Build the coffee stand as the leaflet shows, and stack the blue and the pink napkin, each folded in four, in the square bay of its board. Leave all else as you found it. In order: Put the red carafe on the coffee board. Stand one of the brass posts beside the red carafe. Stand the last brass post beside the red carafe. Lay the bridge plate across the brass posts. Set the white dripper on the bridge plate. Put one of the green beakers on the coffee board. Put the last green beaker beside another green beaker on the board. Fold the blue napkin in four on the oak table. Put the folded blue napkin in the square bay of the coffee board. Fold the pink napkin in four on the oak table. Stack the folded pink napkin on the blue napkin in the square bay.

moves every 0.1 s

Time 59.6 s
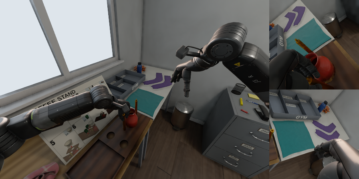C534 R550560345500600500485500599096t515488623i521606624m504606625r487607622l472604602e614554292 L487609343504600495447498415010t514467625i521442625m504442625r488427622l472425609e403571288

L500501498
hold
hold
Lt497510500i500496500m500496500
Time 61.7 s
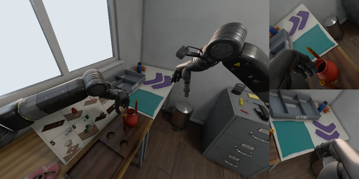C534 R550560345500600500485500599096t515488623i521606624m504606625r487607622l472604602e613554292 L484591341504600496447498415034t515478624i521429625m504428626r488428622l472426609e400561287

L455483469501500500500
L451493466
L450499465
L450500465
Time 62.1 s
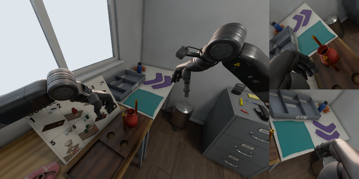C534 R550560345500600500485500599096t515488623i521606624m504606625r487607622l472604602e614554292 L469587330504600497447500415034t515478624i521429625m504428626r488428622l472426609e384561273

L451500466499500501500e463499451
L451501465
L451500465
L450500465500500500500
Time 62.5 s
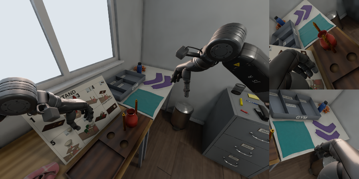C534 R550560345500600500485500599096t515488623i521606624m504606625r487607622l472604602e614554292 L449587316503600497447499415034t515478624i521429625m504429626r488428622l472426609e370561252

L451500466
L451500466
L452499466500500501500
L451499466
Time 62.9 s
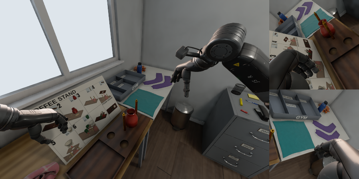C534 R550560345500600500485500599096t515488623i521606624m504606625r487607622l472604602e614554293 L427587301503600498448500415034t515478624i521429625m504429626r488428622l472426609e364559225

L452500466
L451500466
L452499466e512490440
L451499466e515493445
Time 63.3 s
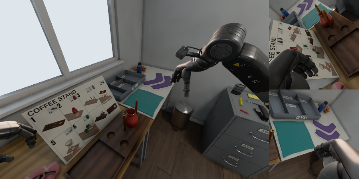C534 R550560345500600500485500599096t515488623i521606624m504606625r487607622l472604602e614554293 L407587288503600498448500415034t515478624i521429625m504429626r488428622l472426609e366555198

L452499467500500501500e517495451
L452500467e517497459
L452501467
L452501467
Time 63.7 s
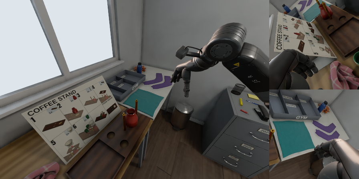C534 R550560345500600500485500599096t515488623i521606624m504606625r487607622l472604602e614554293 L388588274502600499448500415034t515478624i521429625m504429626r488428622l472426609e373554180

L453505467
L453508468500500501500
L453514468
L455519469
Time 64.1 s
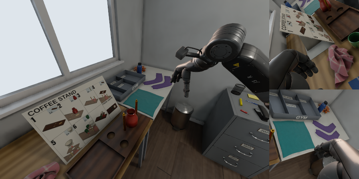C534 R550560345500600500485500599096t515488623i521606624m504606625r487607622l472604602e614554293 L369591261502600499448500415034t515478624i521429625m504429626r488428622l472426609e379554172

L456525470500500501500
L457528472e504508494
L459529472e501509498
L459530472
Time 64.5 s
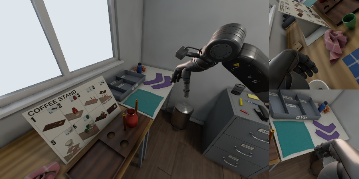C534 R550560345500600500485500599096t515488623i521606624m504606625r487607622l472604602e614554293 L353601250502600500448501415034t515478624i521429625m504429626r488428622l472426609e380556169

L460530473
L459530472500500501500
L460529473
L461529473
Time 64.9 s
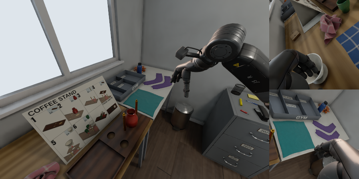C534 R550560345500600500485500599096t515488623i521606624m504606625r487607622l472604602e614554293 L334615237502600500448501415034t515478624i521429625m504429626r488428622l472426609e378559173

L461531474
L464531476500500501500
L477527485
L490521493
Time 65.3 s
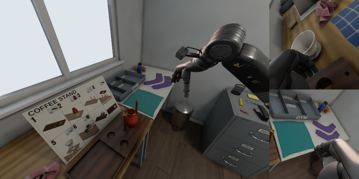C534 R550560345500600500485500599096t515488623i521606624m504606625r487607622l472604602e615554293 L321627228501600501448501415034t515478624i521429625m504429626r488428622l472426609e373563181

L499511499
L501503500
hold
hold
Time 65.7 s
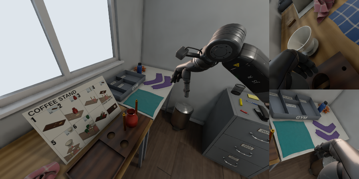C534 R550560345500600500485500599096t515488623i521606624m504606625r487607622l472604602e614554293 L320631227501600500448501415034t515478624i521429625m504429626r488428622l472426609e373564182

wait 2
L501499501
L502499502
L503499502
L502499502
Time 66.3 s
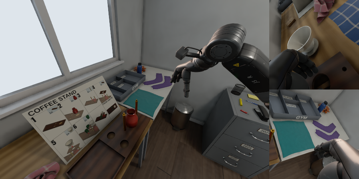C534 R550560345500600500485500599096t515488623i521606624m504606625r487607622l472604602e614554293 L320631227501600500448501415034t515478624i521429625m504429626r488428622l472426609e373564182

hold
hold
Lt500505500i500495500m500495500r500496500l500496500
Lt500510500i500489500m500490500r500490500l501492500
Lt500515500i500485500m500485500r500485500l500485499
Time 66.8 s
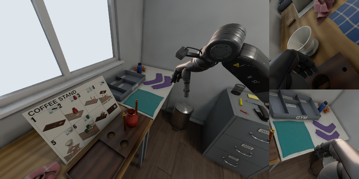C534 R550560345500600500485500599096t515488623i521606624m504606625r487607622l472604602e614554293 L321631228501600500448501415039t515480624i521426625m504426626r488426622l472423610e373564182

Lt500517500i500483500m500484500r500483500l501487499
Lt500518500i500485500m500483500r500483500l500488497
Lt500514500i500483499m500483499r500486500l500488495
Lt500514499i500487499m500486500r500488500l499487494
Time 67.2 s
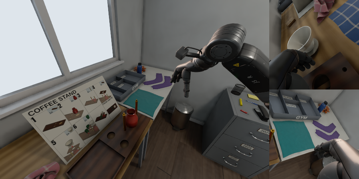C534 R550560345500600500485500599096t515488623i521606624m504606625r487607622l472604602e614554293 L321631228501600500448501415087t515504624i521402626m504402626r488402622l473404607e373564182

Lr500491499
hold
Li500499500
hold
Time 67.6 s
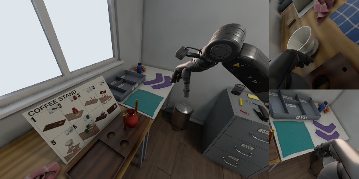C534 R550560345500600500485500599096t515488623i521606624m504606625r487607622l472604602e614554293 L321631228501600500448501415096t515512623i521396625m504394626r488393621l472395602e373564182

hold
hold
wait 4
L501500500
hold
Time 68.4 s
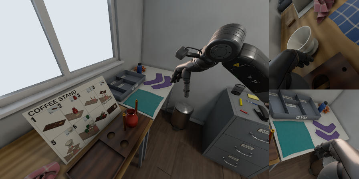C534 R550560345500600500485500599096t515488623i521606624m504606625r487607622l472604602e614554293 L321631227501600500448501415096t515512623i521394624m504394626r488393621l472395602e373564182

hold
L501499501
hold
L501500501
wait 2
L500499501
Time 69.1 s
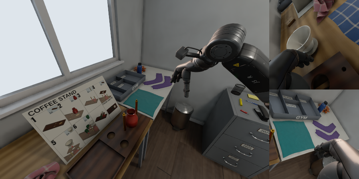C534 R550560345500600500485500599096t515488623i521606624m504606625r487607622l472604602e614554293 L321632227501600500448501415096t515512623i521394624m504394626r488393621l472395602e373564182

hold
L501500501
hold
hold
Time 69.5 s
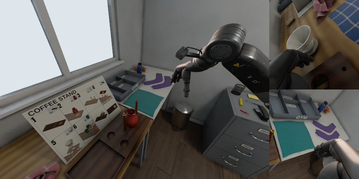C534 R550560345500600500485500599096t515488623i521606624m504606625r487607622l472604602e614554293 L321632228501600500448501415096t515512623i521394624m504394626r488393621l472395602e373564182

hold
L501500500
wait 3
L501499501
L501500501
L501502500
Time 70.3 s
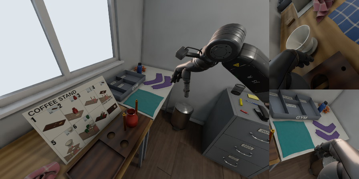C534 R550560345500600500485500599096t515488623i521606624m504606625r487607622l472604602e614554293 L321632227501600500448501415096t515512623i521394624m504394626r488393621l472395602e373564182

L501505499
L501508498
L501510499
L501508500
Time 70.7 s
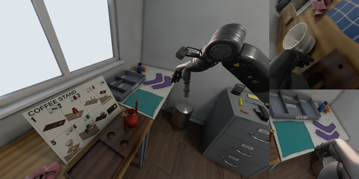C534 R550560345500600500485500599096t515488623i521606624m504606625r487607622l472604602e614554293 L321636227501600500448501415096t515512623i521394624m504394626r488393621l472395602e372565183

L501505501
hold
hold
hold
hold
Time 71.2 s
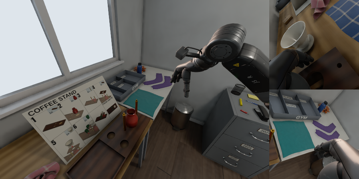C534 R550560345500600500485500599096t515488623i521606624m504606625r487607622l472604602e614554293 L321637227501600500448501415096t515512623i521394624m504394626r488393621l472395602e372566183

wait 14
Lt500493501i500506501m500502499r500503500l500502501
Lt500490501i500509501m500505499r500506500l500504502
Lt500491501r500506500
Lt500498500i500506500m500505500r500506500l500501501
Li500500501m500506500r500506500
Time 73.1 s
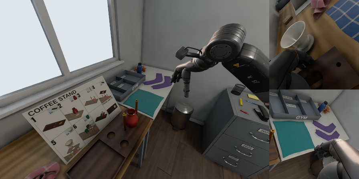C534 R550560345500600500485500599096t515488623i521606624m504606625r487607622l472604602e614554293 L321637227501600500448501415089t515505624i521402625m504399625r488400621l472399604e372566183

Lr500506500
Lm500506500r500506500l501503501
Lt499491501i500503500m500501500r500502501l501506503
Lt499480502i500508501m501503501r500503501l500507503
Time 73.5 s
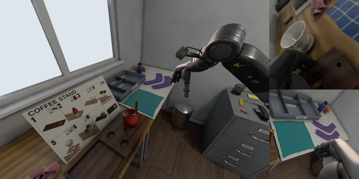C534 R550560345500600500485500599096t515488623i521606624m504606625r487607622l472604602e614554293 L321637227501600500448501415088t516506624i521401626m504404625r487405621l472401605e372566183

Lt500470501i500513501m501505500
Lt500469500i500514501m500508500l500502501
L500493500i500515501m500509500
L501486501500499500500
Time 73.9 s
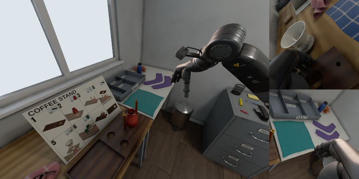C534 R550560345500600500485500599096t515488623i521606624m504606625r487607622l472604602e614554293 L321637227501600500448501415084t516502624i521403625m504403625r487403621l472406607e372566183

L503475503500498500500t500471500
L507464505500496500500
L512454509500492500500
L516448513500488500500
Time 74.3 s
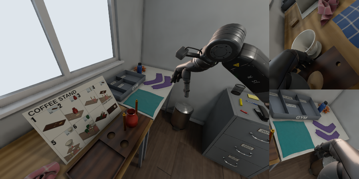C534 R550560345500600500485500599096t515488623i521606624m504606625r487607622l472604602e615554293 L323624229500600500453501412084t516502624i521403625m504403625r487403621l472406607e376562177

L518446516500486500500
L519446517500486500500
L520447517500486500500
L521449519500486499500
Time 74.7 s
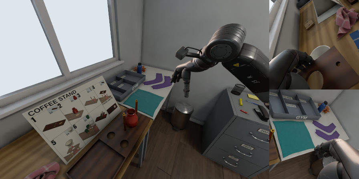C534 R550560345500600500485500599096t515488623i521606624m504606625r487607622l472604602e614554293 L330603235500600500471500404084t516502624i521403625m504403625r487403621l472406607e382555168

L525454523500485499500
L531460528501484499500
L537471532501484500500
L541481536500484500500
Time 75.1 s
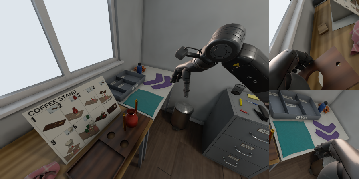C534 R550560345500600500485500599096t515488623i521606624m504606625r487607622l472604602e614554293 L339588244500600501490501401084t516502624i521403625m504403625r487403621l472406607e386548164

L544490538500485499500
L544495539501486499500t499471500i499515502r501505500
L544498539501486500500
L545499540500486500500
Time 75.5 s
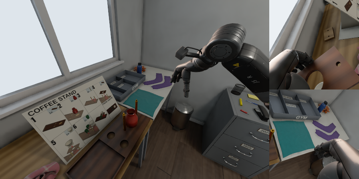C534 R550560345500600500485500599096t515488623i521606624m504606625r487607622l472604602e614554293 L358584261500600500512500401085t515502624i521403626m504403625r488403621l472406607e387540164

L545499539500486499500
L544499539501486499500
L544499539501486500500
L544499539501486500500
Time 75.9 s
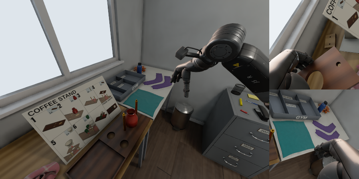C534 R550560345500600500485500599096t515488623i521606624m504606625r487607622l472604602e614554293 L376584276500600500531500405084t515502624i521403626m504403625r488403621l472406607e383531175

L544499538500486499500
L542499537500486499500e464521560
L531499529501489499500
L519499518501493500500
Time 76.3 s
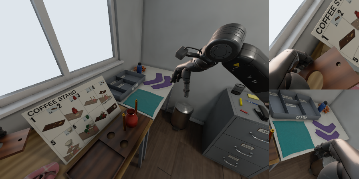C534 R550560345500600500485500599096t515488623i521606624m504606625r487607622l472604602e614554293 L392584290500600500548500412084t515502624i521403626m504403625r488403621l472406607e370536196

L512498511501496500500
L512498508500497500500
L509498507500496500500e492517522
L509499508500496499500e499494517
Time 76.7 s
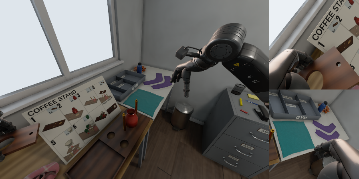C534 R550560345500600500485500599096t515488623i521606624m504606625r487607622l472604602e614554293 L396584294500600501553500415084t515502624i521403626m504403625r488403621l472406607e365545207

L510499509500497500500e504473513
L513498510500497500500e507463513
L517499514501495500500e515449521
L525499522501492500500
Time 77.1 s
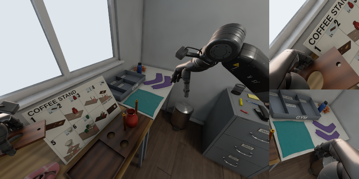C534 R550560345500600500485500599096t515488623i521606624m504606625r487607622l472604602e614554293 L400584297500600501556500417084t515502624i521403626m504403625r488403621l472406607e369531213

L533500529500490500500
L540502534500489500500
L542504535500488499500e540464568
L537505531501489499500e529487560
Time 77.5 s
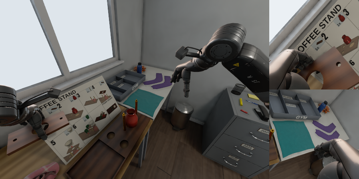C534 R550560345500600500485500599096t515488623i521606624m504606625r487607622l472604602e614554293 L415585311499600500569501428084t515502624i521403626m504403625r488403621l472406607e383508237

L528504523501491499500e517503546
L514502512e507507525
L504499503e501504508
hold
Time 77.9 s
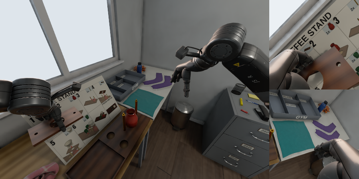C534 R550560345500600500485500599096t515488623i521606624m504606625r487607622l472604602e614554292 L423587317500600501575501434084t515502624i521403626m504403625r488403621l472406607e388509249

hold
hold
Lt499472500i500516502
hold
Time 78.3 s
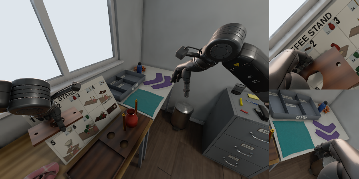C534 R550560345500600500485500599096t515488623i521606624m504606625r487607622l472604602e614554293 L423587317500600501575501433085t515502624i521403626m504403625r488403621l472406607e388509249

L498499498500499500500
L498498497
hold
hold
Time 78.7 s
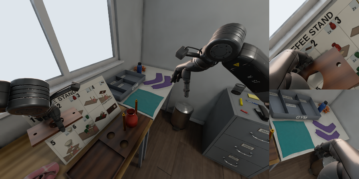C534 R550560345500600500485500599096t515488623i521606624m504606625r487607622l472604602e614554293 L423586317500600501575500434085t515502624i521403626m504403625r488403621l472406607e388509249

hold
B500498501
B501490504
L500499499 B503479508
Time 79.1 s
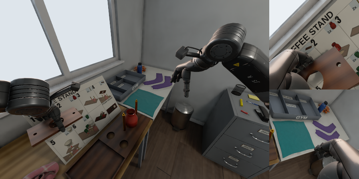C534 R550559345500600500485500599096t515488623i521606624m504606625r487607622l472604602e615554292 L423587317501600501575500434085t515502624i521403626m504403625r488403621l472406607e388509250

B505466513
B506456518
B507448521
B508442523
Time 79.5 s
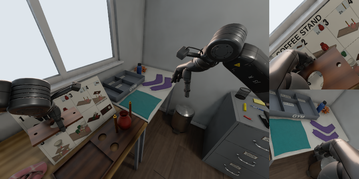C534 R551560345500600500485500599096t515488623i521606624m504606625r487607622l472604602e612554291 L423587317500600501575501434085t515502624i521403626m504403625r488403621l472406607e385509250

B508438524
B508438525
B508441524
B508445522
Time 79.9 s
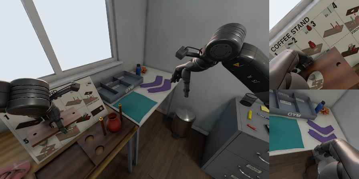C534 R550560345500600500485500599096t515488623i521606624m504606625r487607622l472604602e613554293 L422586317500600501575501434085t515502624i521403626m504403625r488403621l472406607e387509249

B507452519
B505461516
B503472511
B502484506
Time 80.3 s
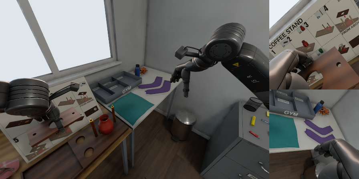C534 R549560345499600499485501599096t515488623i521606624m504606625r487607622l472604602e612554292 L422586317500600501575501434085t515502624i521403626m504403625r488403621l472406607e386509248

hold
hold
hold
hold
